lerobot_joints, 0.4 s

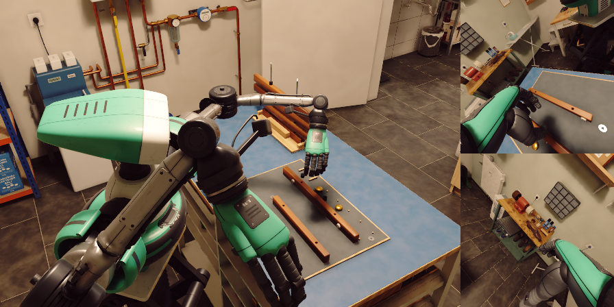R joints 151 50 -96 80 -92 113 -130, 431 -321 594, 0 0 -100, 88 -48 0, 96, tips 15 -12 123, 21 106 124, 4 106 125, -13 107 122, -28 104 102. L joints 89 85 -84 82 127 -91 -81, 394 450 196, -9 -1 -100, -17 99 0, 36, tips 15 -22 124, 21 -73 125, 5 -73 125, -13 -73 122, -28 -75 109. Torso joints 310. Base. Camera 523 -715 1096, -27 77 -58, 95 30 -5
{"right_j1.pos": 150.6, "right_j2.pos": 49.8, "right_j3.pos": -95.6, "right_j4.pos": 80.3, "right_j5.pos": -92.2, "right_j6.pos": 113.0, "right_j7.pos": -129.8, "right_grip.pos": 100, "right_thumb_x.pos": 15.0, "right_thumb_y.pos": -12.0, "right_thumb_z.pos": 123.1, "right_index_x.pos": 21.1, "right_index_y.pos": 105.6, "right_index_z.pos": 124.2, "right_middle_x.pos": 4.0, "right_middle_y.pos": 106.3, "right_middle_z.pos": 125.3, "right_ring_x.pos": -12.5, "right_ring_y.pos": 106.7, "right_ring_z.pos": 121.6, "right_little_x.pos": -28.1, "right_little_y.pos": 104.4, "right_little_z.pos": 102.2, "left_j1.pos": 88.9, "left_j2.pos": 85.1, "left_j3.pos": -83.7, "left_j4.pos": 81.9, "left_j5.pos": 126.5, "left_j6.pos": -91.3, "left_j7.pos": -80.7, "left_grip.pos": 37, "left_thumb_x.pos": 15.1, "left_thumb_y.pos": -21.7, "left_thumb_z.pos": 124.0, "left_index_x.pos": 21.1, "left_index_y.pos": -72.5, "left_index_z.pos": 125.3, "left_middle_x.pos": 4.5, "left_middle_y.pos": -72.7, "left_middle_z.pos": 125.4, "left_ring_x.pos": -12.6, "left_ring_y.pos": -72.9, "left_ring_z.pos": 122.0, "left_little_x.pos": -27.7, "left_little_y.pos": -75.1, "left_little_z.pos": 109.4, "t1.pos": 310.0, "forward.pos": 0.0, "left.pos": 0.0, "turn_left.pos": 0.0}

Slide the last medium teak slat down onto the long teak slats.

{"right_j1.pos": 150.7, "right_j2.pos": 49.8, "right_j3.pos": -95.6, "right_j4.pos": 80.3, "right_j5.pos": -92.2, "right_j6.pos": 113.0, "right_j7.pos": -129.9, "right_grip.pos": 100, "right_thumb_x.pos": 14.9, "right_thumb_y.pos": -12.0, "right_thumb_z.pos": 123.1, "right_index_x.pos": 21.1, "right_index_y.pos": 105.6, "right_index_z.pos": 124.2, "right_middle_x.pos": 3.9, "right_middle_y.pos": 106.3, "right_middle_z.pos": 125.3, "right_ring_x.pos": -12.6, "right_ring_y.pos": 106.7, "right_ring_z.pos": 121.6, "right_little_x.pos": -28.2, "right_little_y.pos": 104.3, "right_little_z.pos": 102.2, "left_j1.pos": 86.5, "left_j2.pos": 76.8, "left_j3.pos": -86.1, "left_j4.pos": 71.7, "left_j5.pos": 124.7, "left_j6.pos": -97.9, "left_j7.pos": -100.6, "left_grip.pos": 37, "left_thumb_x.pos": 15.3, "left_thumb_y.pos": -21.5, "left_thumb_z.pos": 123.9, "left_index_x.pos": 21.1, "left_index_y.pos": -72.7, "left_index_z.pos": 125.0, "left_middle_x.pos": 4.5, "left_middle_y.pos": -72.9, "left_middle_z.pos": 124.9, "left_ring_x.pos": -12.6, "left_ring_y.pos": -72.8, "left_ring_z.pos": 122.0, "left_little_x.pos": -27.6, "left_little_y.pos": -74.9, "left_little_z.pos": 109.4, "t1.pos": 309.9, "forward.pos": 0.0, "left.pos": 0.0, "turn_left.pos": 0.0}
